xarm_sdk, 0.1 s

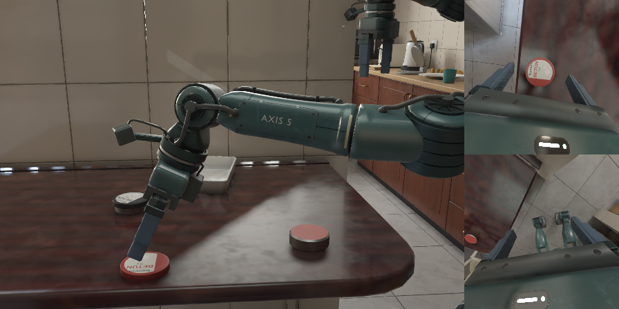R 415 36 1077, 0 0 -100, 0 -100 0, 110. L 453 716 880, 33 27 -90, 65 -76 1, 104. Camera -50 1094 1165, 64 -73 -26, -75 -66 -1
right.set_servo_cartesian([414.8, 36.0, 1077.0, -180.0, 0.0, -0.1])
right.set_gripper_position(850)
left.set_servo_cartesian([452.7, 716.1, 880.3, 179.4, -25.3, 40.9])
left.set_gripper_position(804)

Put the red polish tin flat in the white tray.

left.set_servo_cartesian([453.5, 715.9, 875.6, 179.4, -25.3, 40.6])
